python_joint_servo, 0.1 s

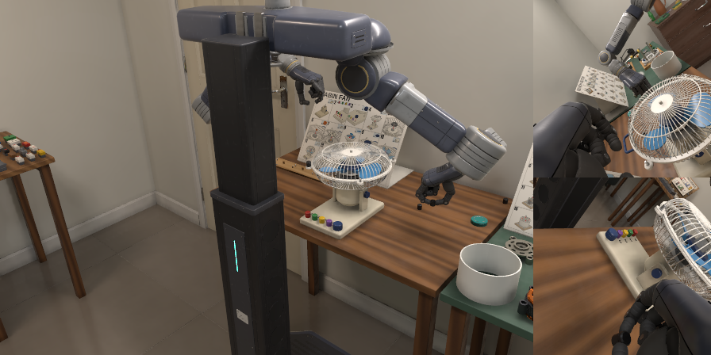R joints 77 60 -106 79 102 -82 -118, 344 -285 96, 5 10 -99, -46 89 6, 2, tips 18 34 106, 18 58 108, 7 44 63, -10 41 57, -22 41 52. L joints 74 49 -69 109 102 -92 -56, 360 165 316, 1 -29 -96, -4 95 -29, 14, tips 17 -26 107, 17 -67 108, 7 -43 74, -10 -40 66, -21 -39 59. Torso joints 712. Base. Camera -843 -822 811, 63 64 -44, 69 -72 -6
right.servo_j([1.348, 1.041, -1.843, 1.375, 1.782, -1.435, -2.058])
right.gripper.move(0.002)
right.move_thumb(0.018, 0.034, 0.106)
right.move_index(0.018, 0.058, 0.108)
right.move_middle(0.007, 0.044, 0.063)
right.move_ring(-0.010, 0.041, 0.057)
right.move_little(-0.022, 0.041, 0.052)
left.servo_j([1.288, 0.848, -1.198, 1.899, 1.784, -1.608, -0.983])
left.gripper.move(0.014)
left.move_thumb(0.017, -0.026, 0.107)
left.move_index(0.017, -0.067, 0.108)
left.move_middle(0.007, -0.043, 0.074)
left.move_ring(-0.010, -0.040, 0.066)
left.move_little(-0.021, -0.039, 0.059)
torso.move(0.712)
base.move(0.000, 0.000, 0.000)

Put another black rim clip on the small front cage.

right.servo_j([1.404, 1.064, -1.878, 1.603, 1.765, -1.428, -1.925])
right.gripper.move(0.000)
right.move_thumb(0.018, 0.041, 0.102)
right.move_index(0.020, 0.048, 0.102)
right.move_middle(0.007, 0.044, 0.062)
right.move_ring(-0.010, 0.042, 0.057)
right.move_little(-0.021, 0.041, 0.052)
left.servo_j([1.288, 0.847, -1.199, 1.899, 1.783, -1.608, -0.984])
left.move_thumb(0.018, -0.026, 0.107)
left.move_little(-0.021, -0.038, 0.059)
